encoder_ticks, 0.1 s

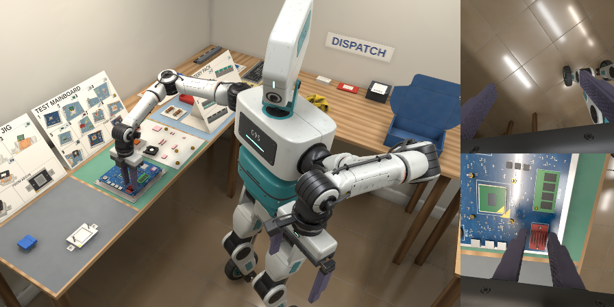R joints 83 60 -99 91 -93 76 5, 478 -363 53, 0 0 -100, -45 89 0, 32. L joints 1 134 7 91 135 -96 6, 362 447 415, 0 0 -100, 0 -100 0, 128. Torso joints 385. Base. Camera 767 748 1146, -44 -63 -64, -84 54 5
2997,2731,925,3085,984,2908,2102,32,2063,3576,2130,3079,3581,956,2112,128,385,0,0,2048

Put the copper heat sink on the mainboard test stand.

3009,2800,937,3105,992,2928,2172,42,2064,3576,2130,3079,3581,956,2112,128,385,0,0,2048
